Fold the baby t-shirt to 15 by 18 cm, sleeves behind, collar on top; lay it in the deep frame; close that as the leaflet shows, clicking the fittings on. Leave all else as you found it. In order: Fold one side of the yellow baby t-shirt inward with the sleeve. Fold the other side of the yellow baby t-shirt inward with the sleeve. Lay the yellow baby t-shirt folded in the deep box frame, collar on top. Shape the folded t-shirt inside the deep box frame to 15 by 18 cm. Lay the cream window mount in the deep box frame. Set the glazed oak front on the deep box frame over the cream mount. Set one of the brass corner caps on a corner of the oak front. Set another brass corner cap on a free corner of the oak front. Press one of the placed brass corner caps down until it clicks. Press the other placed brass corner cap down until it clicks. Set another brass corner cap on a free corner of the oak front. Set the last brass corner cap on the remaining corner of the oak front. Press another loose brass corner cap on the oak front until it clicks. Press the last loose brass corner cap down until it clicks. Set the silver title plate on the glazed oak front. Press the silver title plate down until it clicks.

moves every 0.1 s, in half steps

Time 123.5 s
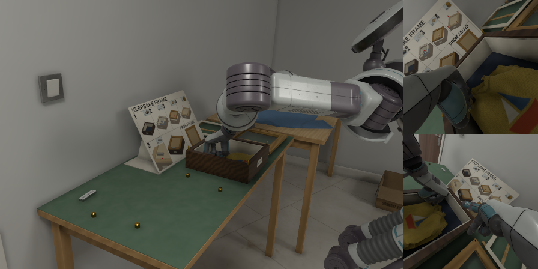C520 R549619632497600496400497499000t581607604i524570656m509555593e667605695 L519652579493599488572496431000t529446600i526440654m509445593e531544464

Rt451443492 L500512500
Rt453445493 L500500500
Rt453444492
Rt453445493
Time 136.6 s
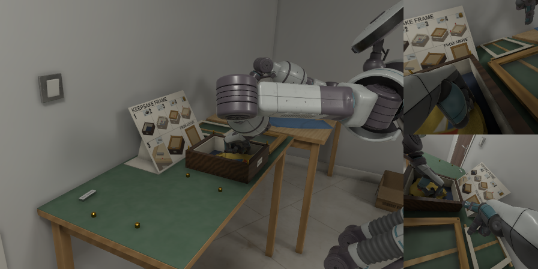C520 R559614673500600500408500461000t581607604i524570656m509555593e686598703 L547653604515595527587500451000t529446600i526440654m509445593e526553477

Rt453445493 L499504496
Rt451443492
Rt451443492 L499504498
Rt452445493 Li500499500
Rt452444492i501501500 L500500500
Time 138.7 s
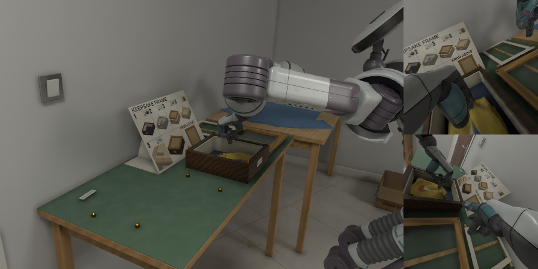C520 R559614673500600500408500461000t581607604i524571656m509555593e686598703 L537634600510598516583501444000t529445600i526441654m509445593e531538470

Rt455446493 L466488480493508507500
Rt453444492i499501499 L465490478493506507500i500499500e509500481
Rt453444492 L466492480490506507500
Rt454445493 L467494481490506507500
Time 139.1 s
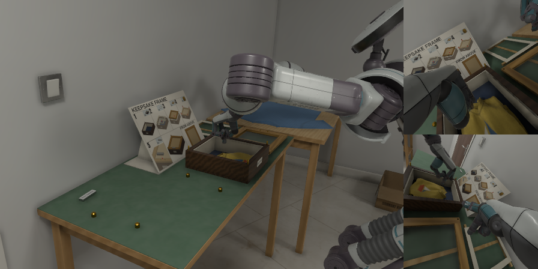C520 R559614673500600500408500461000t581607604i524570656m509555593e686598703 L530632596506599510580502440000t529446600i526441653m509445593e532537465

Rt454445493 L470498482490506507500
Rt454445493 L470500482490504507500
Rt452443492 L470500482487504506500
Rt454444492 L470498482487504506500
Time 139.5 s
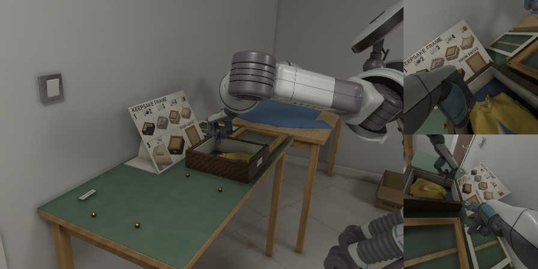C520 R559614673500600500408500461000t581607604i524570656m509555593e686598703 L524631591501600503577501437000t529446600i526441653m509445593e533535464

Rt453445493 L470500482487504506500
Rt454445492i500501500 L472502481489502505500
Rt453445493 L481500487493502505500
Rt453445493 L491498494497500502500
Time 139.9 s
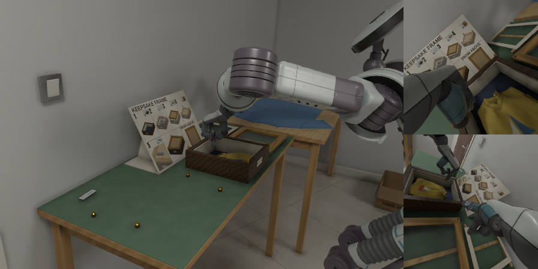C520 R559614673500600500408500461000t581607604i524570656m509555593e686598703 L517631587497600495576499435000t529446600i526441653m509445593e534534464

Rt451443491 L499500498498500501500
Rt453445493 L501500502
Rt453445493
Rt453444492
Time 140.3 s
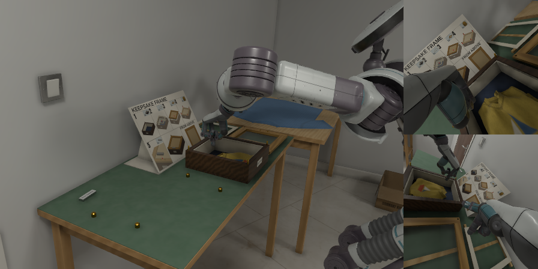C520 R559614673500600500408500461000t581607604i524570656m509555593e686598703 L517631587497600494576499435000t529446600i526441653m509445593e534533464

Rt453445493
Rt451443492
Rt451443492
Rt453445493
Rt453444492
Rt453445493
Rt451443491
Rt451443492
Rt452445493
Rt452445493
Rt467459505i504515503
Rt486476510
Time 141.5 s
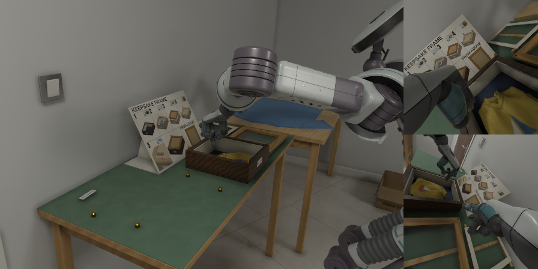C520 R559614673500600500408500461000t579606607i525578658m509555593e686598703 L517631587497600494576499435000t529446600i526441653m509445593e534533464

Rt501492506i505510502
Rt504501501i504499500
Rt505504494i502495500
Rt513496493i501495499
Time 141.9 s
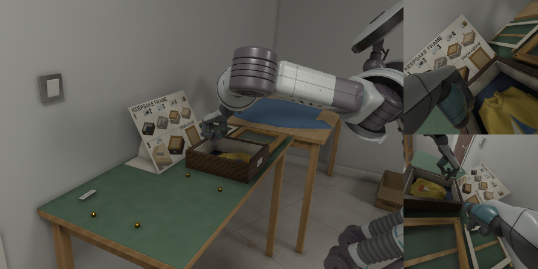C520 R559614673500600500408500461000t584611603i530581659m509555593e686598703 L517631587497600494576499435000t529446600i526441653m509445593e534533464

Rt508490499i500496499
Rt502489501i500501500
Rt495494497i501507501
Rt490500495i501508501
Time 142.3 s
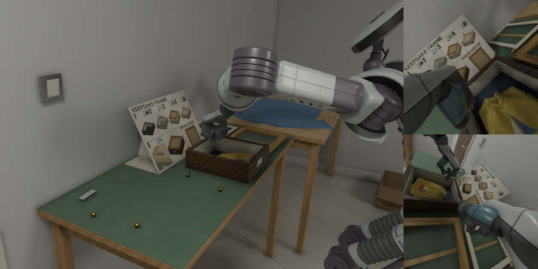C520 R559614673500600500408500461000t585601602i530577658m509555593e686598703 L517631587497600494576499435000t529446600i526441653m509445593e534533464

Rt487504495i501505501
Rt485505495
Rt488503496
Ri500500499
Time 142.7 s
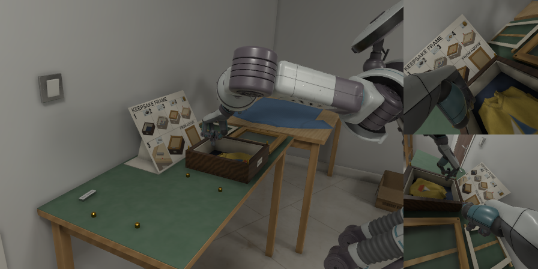C520 R559614673500600500408500461000t569605596i531580659m509555593e686598703 L517631587497600494576499435000t529446600i526441653m509445593e534533464

Ri500498499
Ri499496499
Ri499491497
Ri499491497
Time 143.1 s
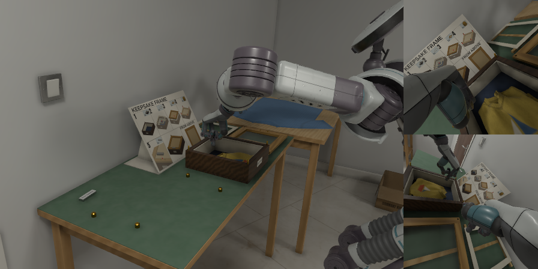C520 R559614673500600500408500461000t567605596i530573656m509555593e686598703 L517631587497600494576499435000t529446600i526441653m509445593e534533464

hold
Ri500498499
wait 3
R498500477502504499500 L500500500500506500500
R498500455504510499500 L498500501502512499500
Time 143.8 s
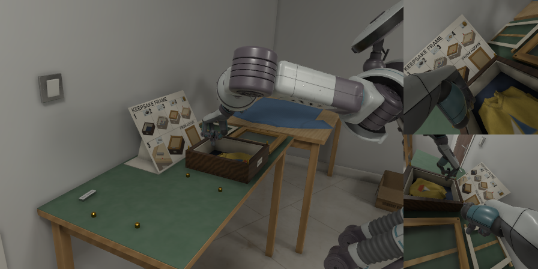C520 R559614673500600500408500461000t567605596i530568655m509555593e686598703 L517631587497600494576499435000t529446600i526441653m509445593e534533464

R496500439506512498500 L497500500502514499500
R496500442506514498500 L497502500502514499500
R496502442504512499500 L498502501502514499500
R496504446504512499500 L497504502502516499500
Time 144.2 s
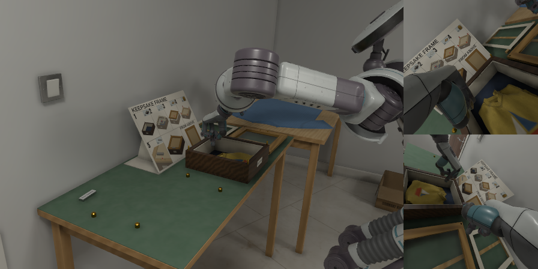C520 R558615660501600504405503470000t567605596i530568655m509555593e682598702 L517631587497600495568499427000t529446600i526441653m509445593e535534462

R496504446504512499500 L500504503502516499500
R495504445506512498500 L500504503502514499500
R495506445506512498500 L500504503503514498500e502510489
R495506447506512498500 L498504501503514498500
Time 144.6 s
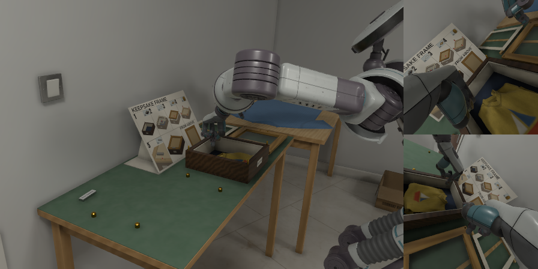C520 R557616649503600508402504479000t567605596i530568655m509555593e676598700 L516632588497600497560499420000t529446600i526441653m509445593e535535460

R496508449503512498500 L498506501502516499500
R496508449503512498500e463498489 L498506501502516499500
R494508450504512499500e462496488 L500506503502514499500
R494508450506514498500 L500506503502514499500
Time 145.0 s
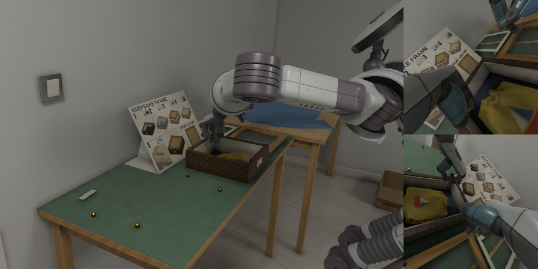C520 R556617639505599510401506488000t567605596i530568655m509555593e669599698 L516633588498600498551499414000t529446600i526441653m509445593e535536459

R494508450506512498500 L500506503500514497500
R494510450506512498500 L498510501500514497500
R493510451504512499500 L500508503502516499500
R493510451506512498500 L501508502503516498500
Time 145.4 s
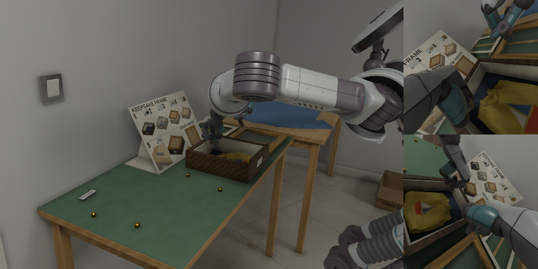C520 R555619629507599514400507497000t567605596i530568655m509555593e660599694 L516635589499600499541499409000t529446600i526441653m509445593e535535460

R493512451506514498500 L500510503503518498500
R493514449509516499500 L500512503503520498500
R492520447510518498500 L500518503503524498500
R491526445512518499500 L501522502503526498500
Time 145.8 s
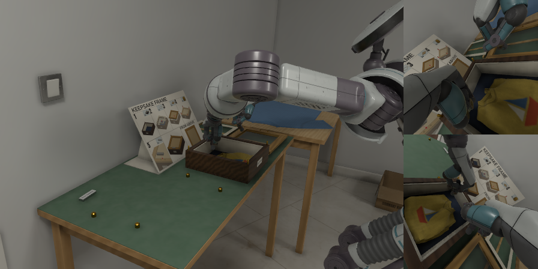C520 R554622619510598518401508509000t567605596i530568655m509555593e649600688 L517637590501600501528501404000t529446600i526441653m509445593e535535460

R490530448512518499500e441502461 L500526503504526499500
R492534454512518499500 L500526503506526498500
R494536470512516499500 L500524503504524499500
R497540482509512499500 L500522500503518498500
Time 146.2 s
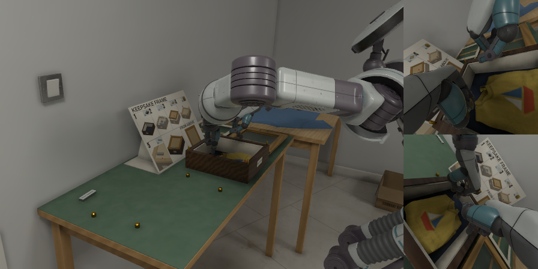C520 R552628611513596523402508520000t567605596i530568655m509555593e639602681 L517642590502600504512503401000t529446600i526441653m509445593e534539461

R498542494 L500518500502510499500
R500546500 L500516500
R501552502500500500500e513522501 L501514502
R502554499e513522501 L500514500
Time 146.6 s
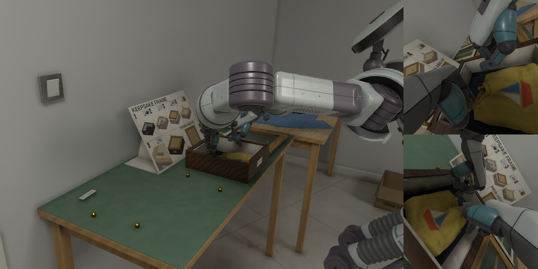C520 R552637610514596526403508525000t567605596i530568655m509555593e639606679 L517646590503600504506504400000t529446600i526441653m509445593e533542462

R500536500
hold
L500500500
hold
hold
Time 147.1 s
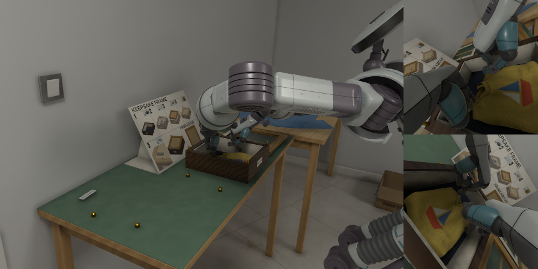C520 R552642610514596526403508525000t567605596i530568655m509555593e640608679 L517647590503600504506504400000t529446600i526441653m509445593e533543462

L500502500
L500506500
L500510500
L500512500
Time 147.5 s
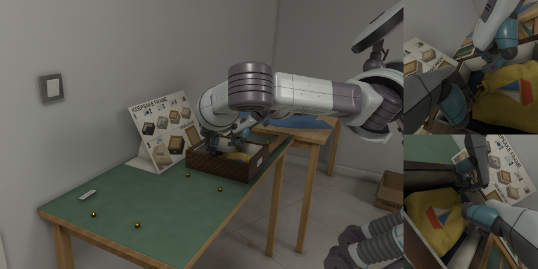C520 R552642610514596526403508525000t567605596i530568655m509555593e640608679 L517648590503600504506504400000t529446600i526441653m509445593e532543462

L500512500
L500512500
L500512500501502502500
L500512500
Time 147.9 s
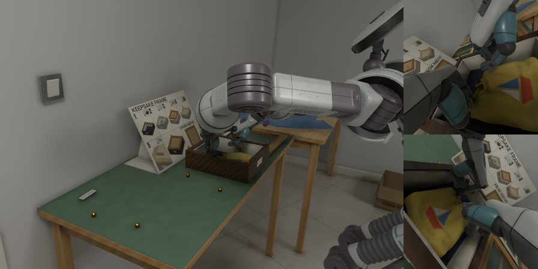C520 R552642610514596526403508525000t567605596i530568655m509555593e640608679 L517651590502600505505505400000t529446600i526441653m509445593e532544463

L500512500
L501512502
L501512502
L500498500
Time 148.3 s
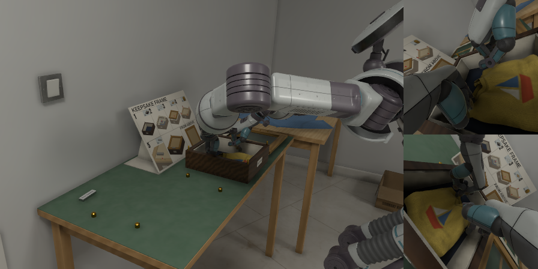C520 R552642610514596526403508525000t567605596i530568655m509555593e640608679 L517653591502600505505504400000t529446600i526441653m509445593e531544464

Lt501499500
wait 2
L500500500
hold
L502500499
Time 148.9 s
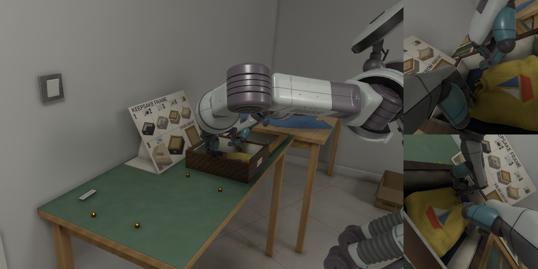C520 R552642610514596526403508525000t567605596i530568655m509555593e640608679 L516652590502600505505505400000t530446600i526441653m509445593e532544464

L506502498
L508502497
L508504497
L508504497
